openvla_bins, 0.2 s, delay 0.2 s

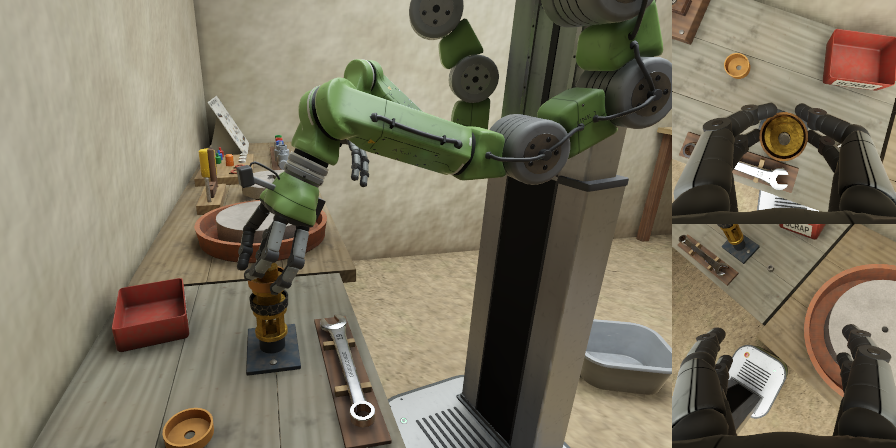R -7 -109 962, -29 94 -16, -78 -13 61, 126, tips 18 -74 147, 18 74 147, -18 74 147, -18 -74 147. L -113 70 616, -43 90 10, -46 -31 83, 19, tips 18 19 144, 18 -15 143, -18 -34 147, -18 34 147. Base. Camera 425, -1 -93 -36

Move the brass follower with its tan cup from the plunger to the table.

128 128 128 128 128 128 255 128 128 128 128 128 128 128 128 128 128 128 128 128 110 122 128 128 128 37 128 128 128 128 128 128 128 128 128 128 128 128 128 128 128
